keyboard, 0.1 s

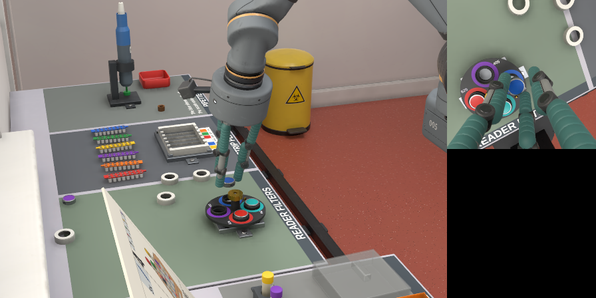R 2 570 1086, -14 97 20, -54 -25 80, 29. Camera 643, 0 43 90, 100 0 0

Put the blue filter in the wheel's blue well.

> f5 x3
